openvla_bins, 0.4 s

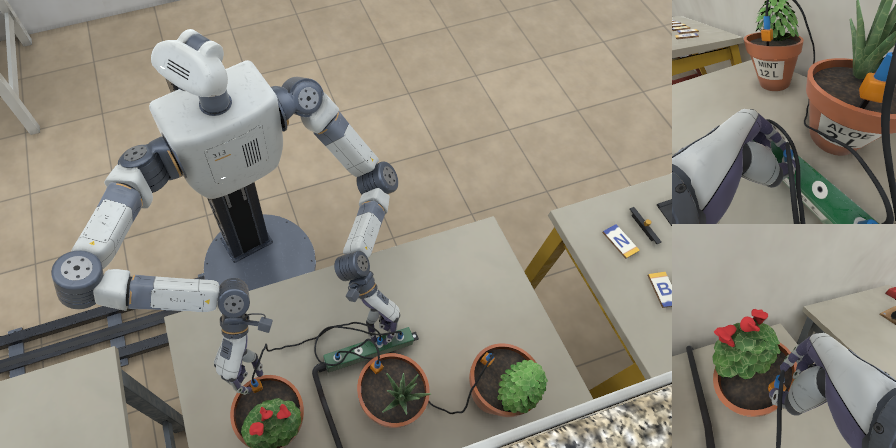R -194 366 1313, 38 64 67, -53 75 -41, 16, tips 15 25 124, 15 69 125, 7 43 71, -10 40 63, -21 39 58. L 120 310 1510, -11 91 40, -98 -17 11, 7, tips 16 -31 124, 16 -60 125, 7 -45 63, -10 -43 56, -22 -42 51. Base. Camera 1540, -1 -49 -87

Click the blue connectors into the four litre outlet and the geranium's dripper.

128 127 126 135 118 133 41 128 128 128 128 128 128 128 128 129 128 128 128 128 128 129 127 125 120 167 134 124 45 127 132 128 128 122 128 127 129 133 128 129 133 128 130 133 128 128 128
